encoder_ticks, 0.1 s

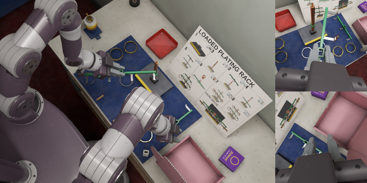R joints -16 39 33 104 69 -30 -5, 442 -185 194, 36 -38 -85, -74 -67 -2, 31. L joints 11 34 28 127 -41 -51 -9, 421 145 256, 57 -41 -72, -59 -81 0, 17. Torso joints 889. Base. Camera 165 -273 1387, 21 26 -94, 78 -62 1
1863,2486,2425,3237,2830,1710,1991,31,2178,2431,2369,3492,1576,1471,1949,17,889,0,0,2048

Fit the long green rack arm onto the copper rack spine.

1863,2487,2425,3237,2830,1710,1991,31,2190,2461,2312,3446,1414,1528,2010,0,890,0,0,2048
